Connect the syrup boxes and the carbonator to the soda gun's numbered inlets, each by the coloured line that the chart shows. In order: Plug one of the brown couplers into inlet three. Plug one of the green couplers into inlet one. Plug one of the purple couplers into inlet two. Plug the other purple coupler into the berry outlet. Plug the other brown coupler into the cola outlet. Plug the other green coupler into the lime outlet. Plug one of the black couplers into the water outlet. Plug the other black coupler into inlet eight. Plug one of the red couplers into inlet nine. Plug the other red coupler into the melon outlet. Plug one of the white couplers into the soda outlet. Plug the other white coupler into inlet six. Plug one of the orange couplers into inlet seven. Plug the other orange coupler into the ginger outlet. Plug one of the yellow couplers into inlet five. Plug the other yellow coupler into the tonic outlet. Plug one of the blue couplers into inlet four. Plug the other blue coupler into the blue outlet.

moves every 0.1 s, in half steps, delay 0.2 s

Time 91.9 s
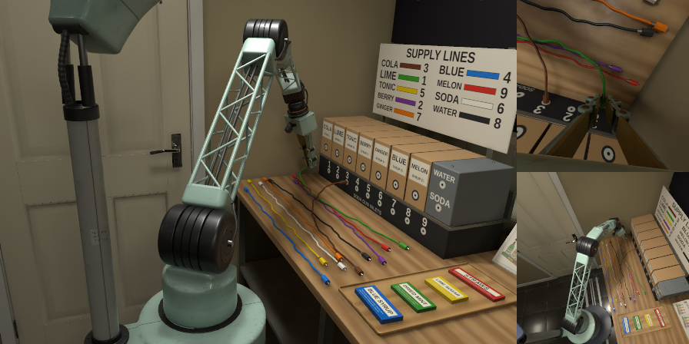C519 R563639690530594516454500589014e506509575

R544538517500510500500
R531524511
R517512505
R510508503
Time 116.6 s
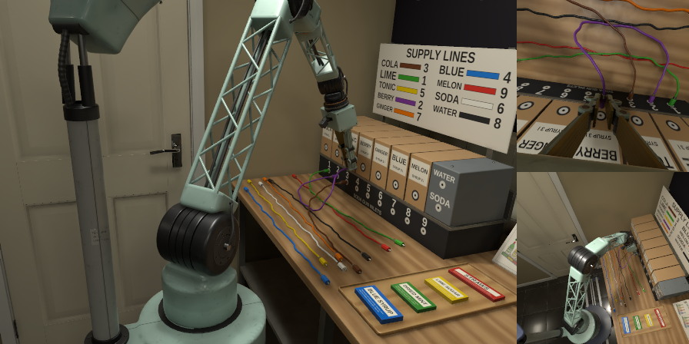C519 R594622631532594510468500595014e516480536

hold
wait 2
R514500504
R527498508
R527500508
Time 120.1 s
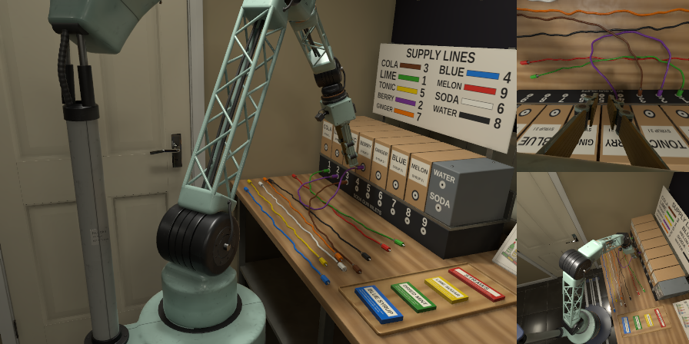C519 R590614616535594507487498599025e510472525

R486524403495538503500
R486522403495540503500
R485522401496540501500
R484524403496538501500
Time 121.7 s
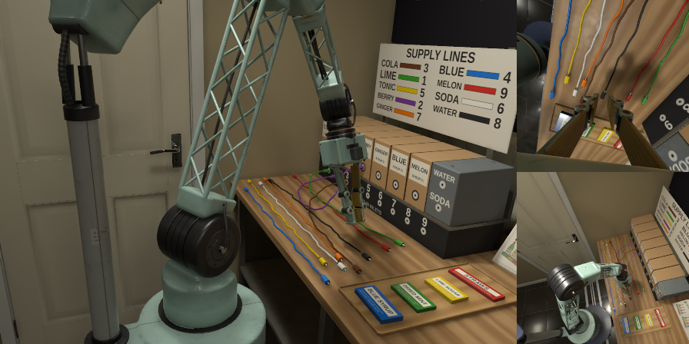C519 R576634531519594473585498553025e510462500

R492544422496528501500
R498544449496516501500
R500534476
R501522492
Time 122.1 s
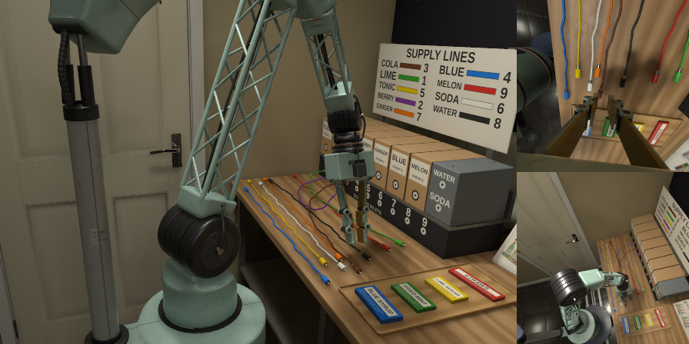C519 R574641512511594469595499531025e515463496

R501514494
R500508498
hold
hold
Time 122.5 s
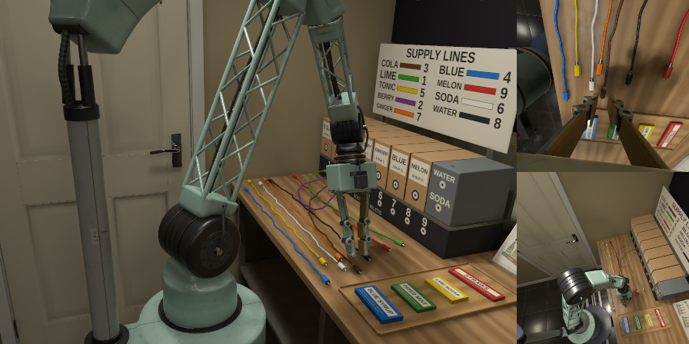C519 R574647508510594467596500529025e520465498

hold
hold
R500522500500502500500
R500542500500504500500
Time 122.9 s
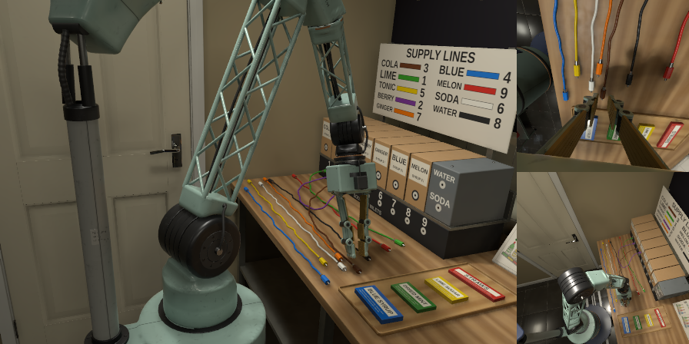C519 R574647508510594467596500529025e520465499

R500546500500504500500
R500534500500504500500
R500522502
R500512502
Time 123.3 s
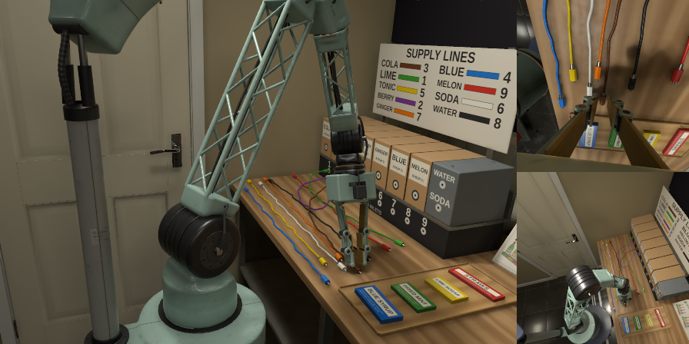C519 R573655508509594467597500526025e526469503

hold
hold
hold
R500502500500500500490
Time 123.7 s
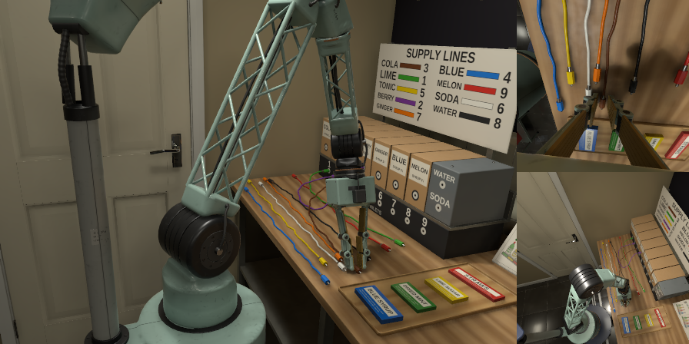C519 R574657509509594467597500525025e529470506

R500502500500500500490
R500502500500500500490
hold
R500500500500500500484
hold
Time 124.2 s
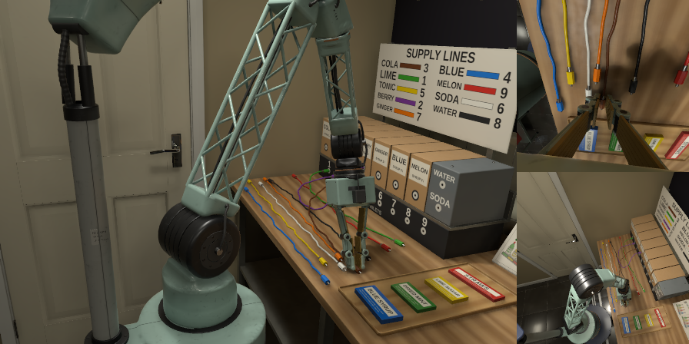C519 R574657509509594467597500525016e529470506

hold
hold
R500476500
R500448502
R498422514500496500500
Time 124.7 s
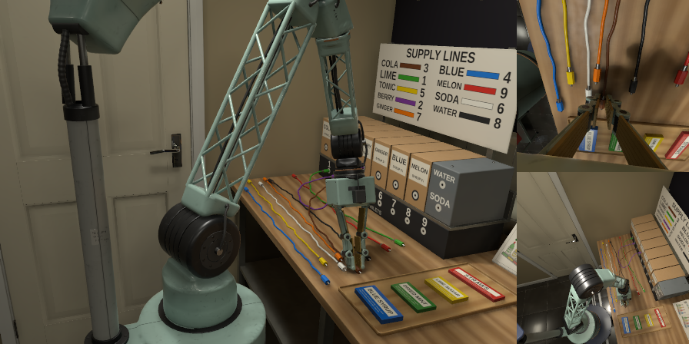C519 R574657509509594467597500525014e529470506

R499414532500492500500
R494416554498488502500
R495424574498484502500
R493432586498480502500
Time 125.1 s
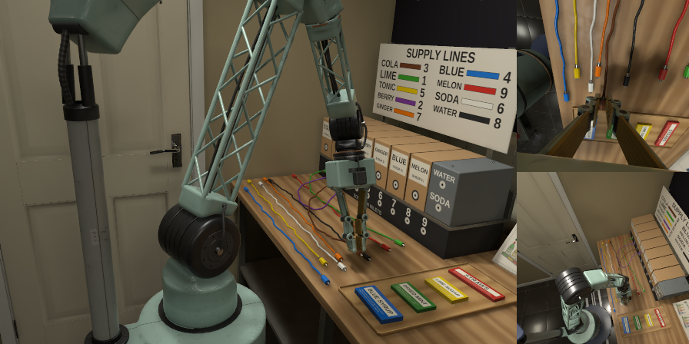C519 R573642512511594468596499529014e516463497

R493436588500480502500
R493438588502480502500
R492440590502478502500
R492446594502478500500
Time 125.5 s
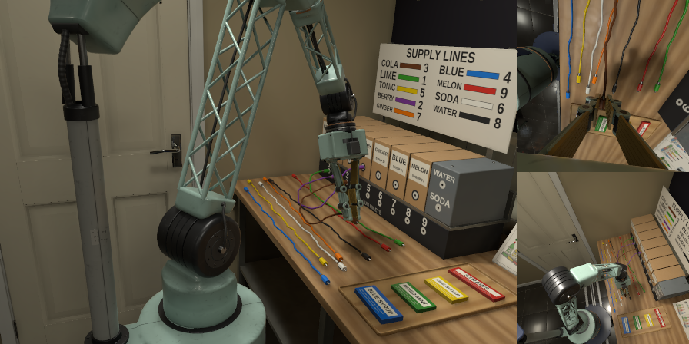C519 R572628527515594468592499540014e505460496

R493454598502476500500
R493462602502476502500
R492468606502474502500
R492474608502474500500
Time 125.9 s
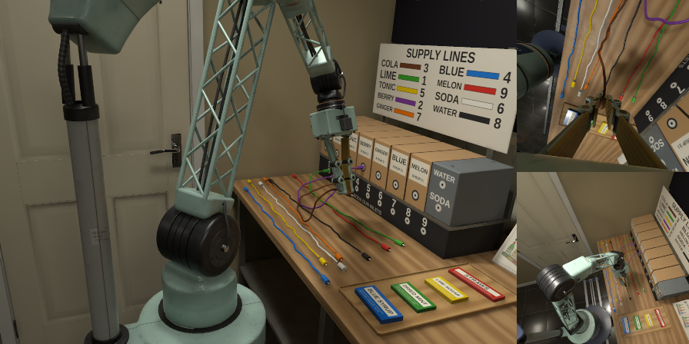C519 R570613550520594471582500557014e500460499

R492478608502474498500
R493484610502474500500
R493488610502472500500
R491492612504472501500
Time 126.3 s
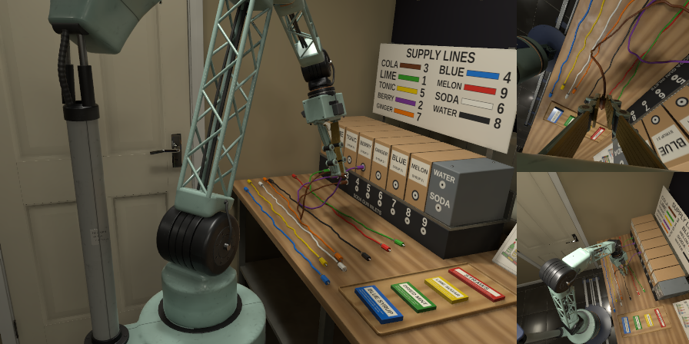C519 R568607573525594475570500572014e499462509

R491496612504472499500
R493498610504472499500
R493500610504472501500
R491502610504472501500
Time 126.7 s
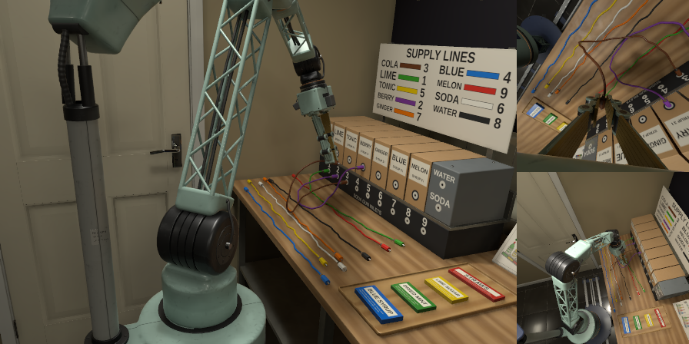C519 R566604597529594480554501584014e499467521

R491506612504472499500
R493506612504472499500
R493508612506472499500
R493510612506472499500
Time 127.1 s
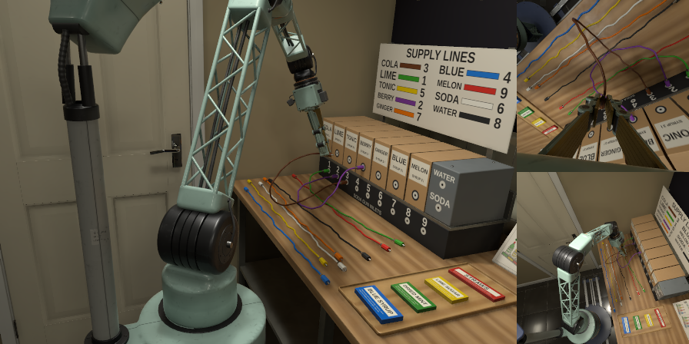C519 R564604621532594486536502593014e499474534

R493510612504472499500
R493512612504472499500
R493516610504472499500
R493518610506470499500
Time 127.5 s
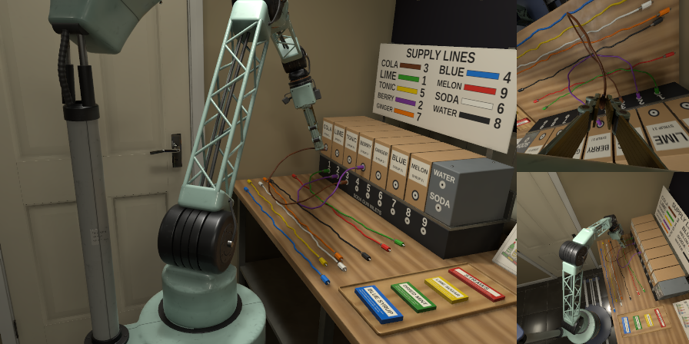C519 R563606646533594493516502599014e500483548

R493522612506470499500
R493526610506472499500
R496532609504474499500
R496534609504472499500
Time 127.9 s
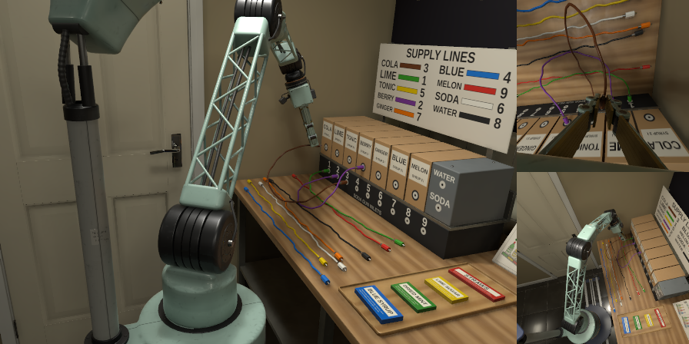C519 R561609670534594499495502600014e501494562

R500534607506472499500
R518536596507478497500
R539536579507484497500
R543528551506490499500
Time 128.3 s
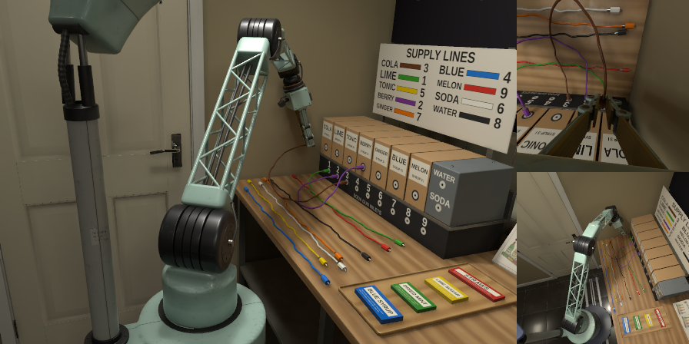C519 R560615693533594506476503597014e502510577

R537516524
R523508510
R516508504
R508504503
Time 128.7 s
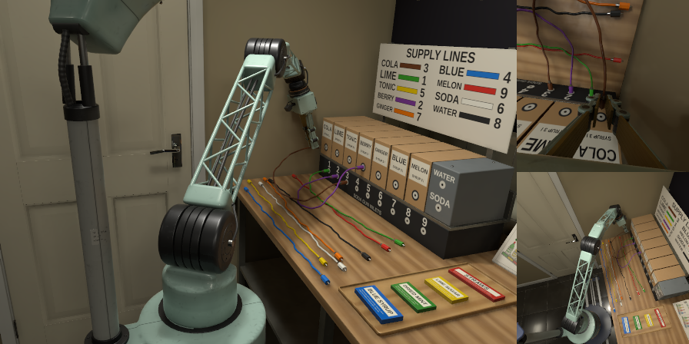C519 R568621705532594509469501595014e507522585

R504500501
R502500500
hold
hold
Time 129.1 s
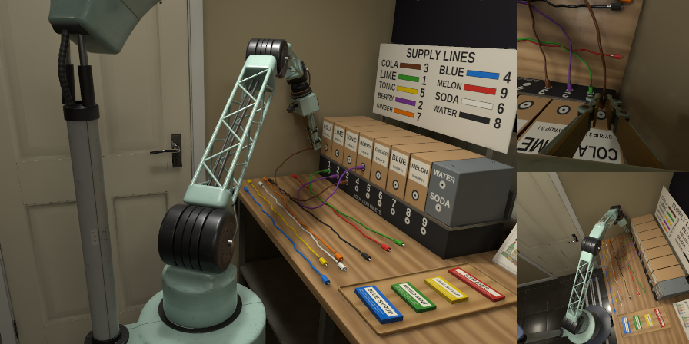C519 R570622705533594511469500595014e508522585

hold
R513500506
R525500510
R525502510
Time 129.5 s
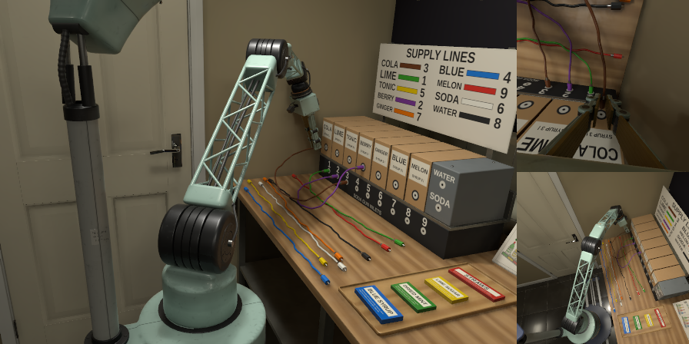C519 R570622705533594511469500595014e508522585

R515500506
R513500506
R516500504
R517500505
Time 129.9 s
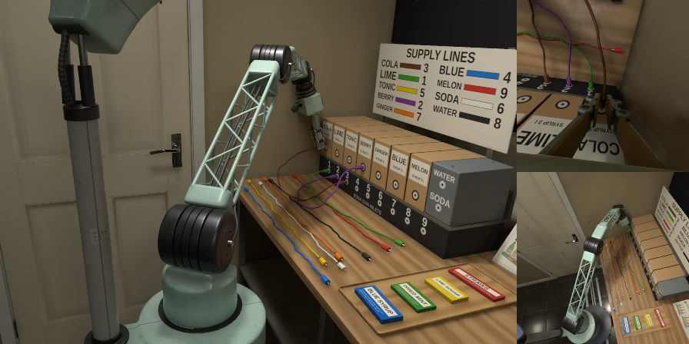C519 R575622707532594510469500595014e511527587

R519500507502498498500
R517500507
hold
hold
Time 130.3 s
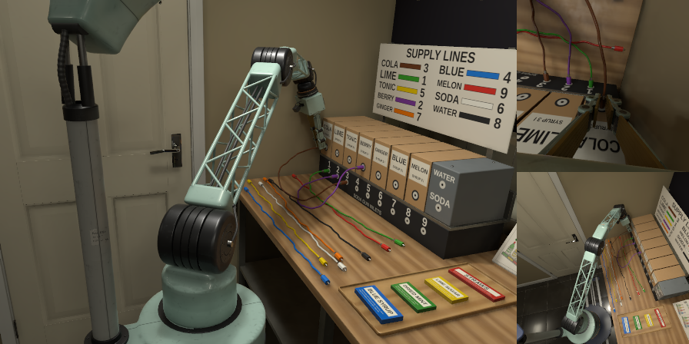C519 R576622708532594510469500595014e513529588

R504500501
R498500498
R496500497
hold
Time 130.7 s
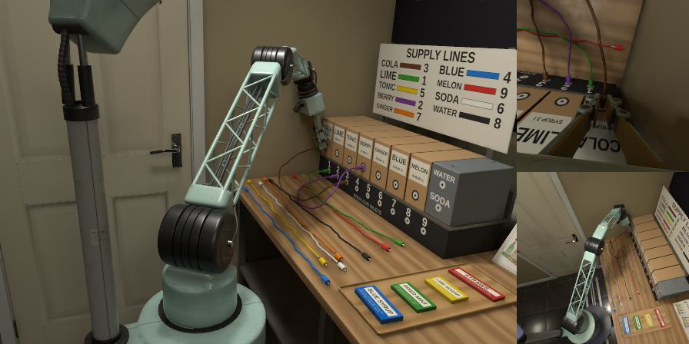C519 R577622708532594511468500595014e513528587

hold
R502498498
R504498501498502500510
hold
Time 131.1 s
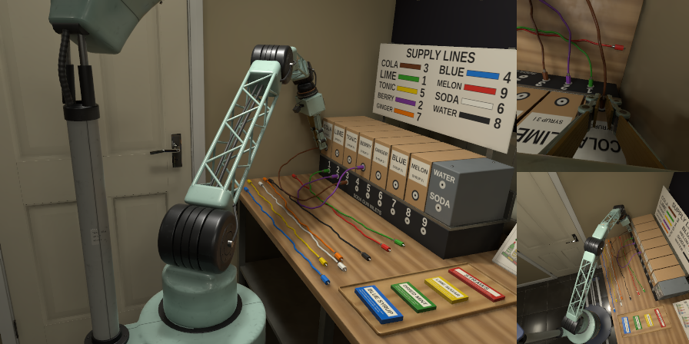C519 R577622708533594512468500595014e512527587

R502500500
hold
hold
hold
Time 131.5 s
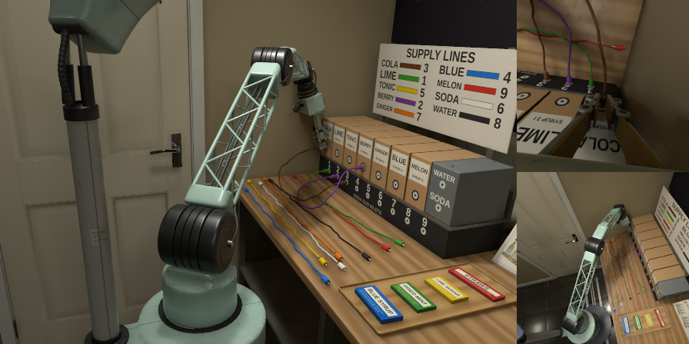C519 R577622708533594510468500595015e512528588

hold
hold
R485482494
R470462485
R465444464502504500500
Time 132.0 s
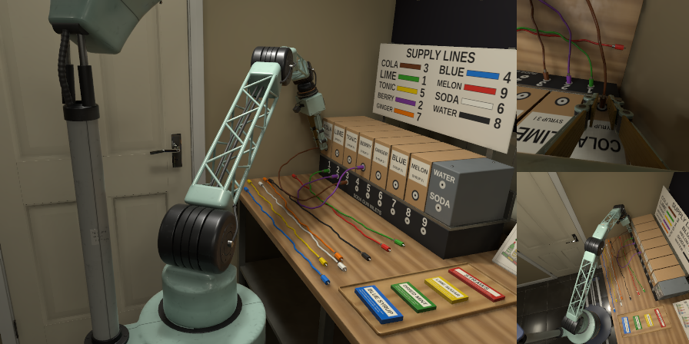C519 R577622708533594510469500595025e512528588

R474446442500512500500
R496458419500520502500
R518474406498524502500
R534486398496526501500
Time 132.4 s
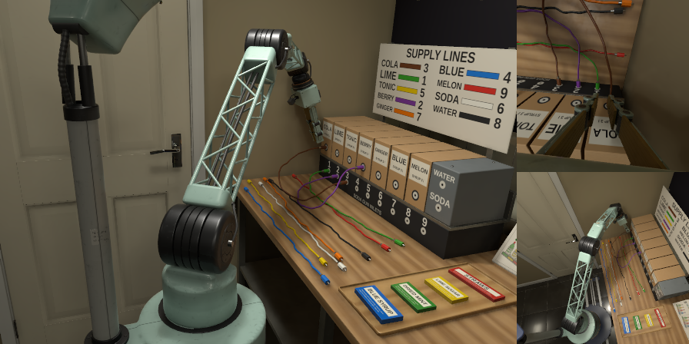C519 R570610698534593510474499597025e507515580

R532484398495526503500
R534484396495528503500
R534484396496528501500
R534488398496528501500
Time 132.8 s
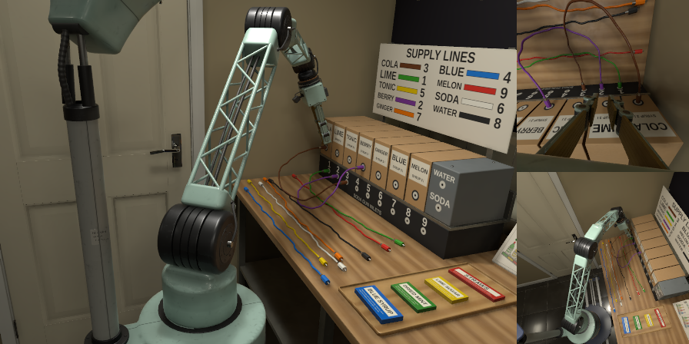C519 R577607676535594504493498600025e508500566

R534490398496528501500
R534496398496528501500
R534498398496528501500
R534504398496528501500
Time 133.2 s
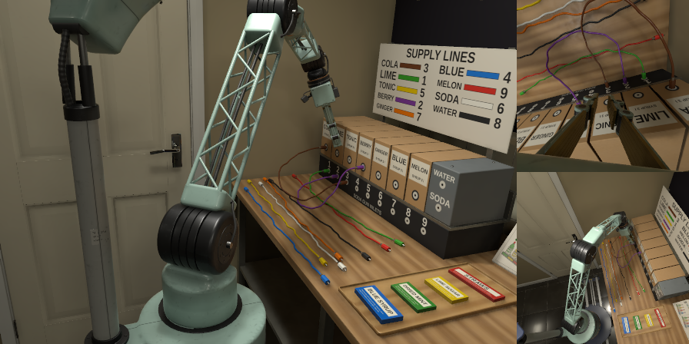C519 R584604653535594498513498599025e510490553

R534510398496528501500
R534514398496528501500
R533518400496528501500
R533522400496526501500
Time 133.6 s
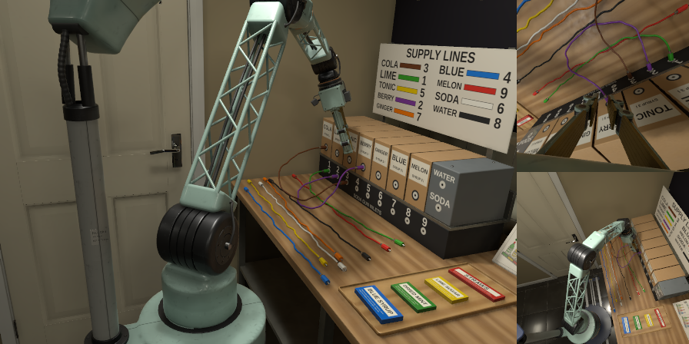C519 R591606631533594491533497594025e512482542

R533528400496526501500
R531532402496526501500
R531536404496526501500
R530540405496526501500
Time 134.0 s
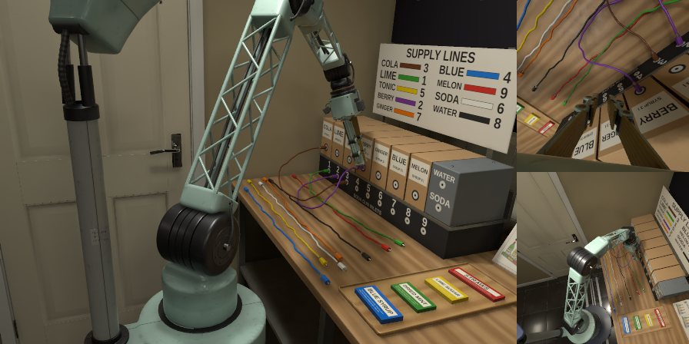C519 R598611609530594485550498586025e516478533

R530544405496526501500
R530544407498526500500
R530546409498524500500
R528544407498524500500
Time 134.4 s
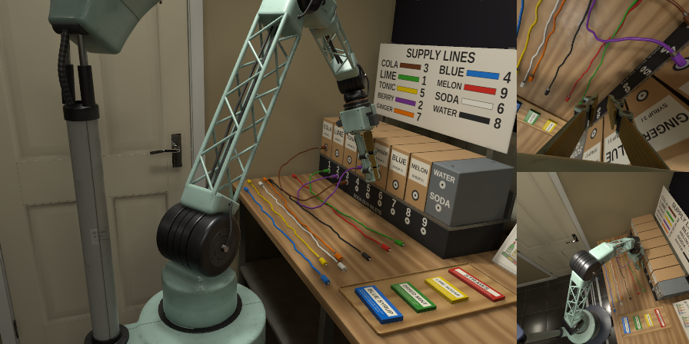C519 R604620588526594478566499575025e522477527

R530546407498524500500
R530544407498524500500
R528546411498522500500
R526554419498520500500
